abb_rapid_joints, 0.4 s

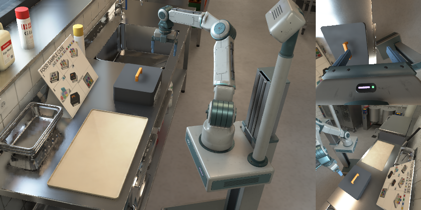R joints -68 -46 -117 75 -40 82 63, 188 -569 242, 1 -1 -100, -91 41 -1, 110. Torso joints 540. Base. Camera 653 1225 1217, -20 -79 -58, -98 21 4
MoveAbsJ [-68.4,-46.1,-116.7,74.6,-40.4,81.8,62.9], vmax, fine, tool0;
g_MoveTo 110.0;
Set_torso [539.9];
Set_base [0.0,0.0,0.0];

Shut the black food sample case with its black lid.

MoveAbsJ [-68.0,-45.9,-116.7,74.7,-40.3,82.0,62.6], vmax, fine, tool0;
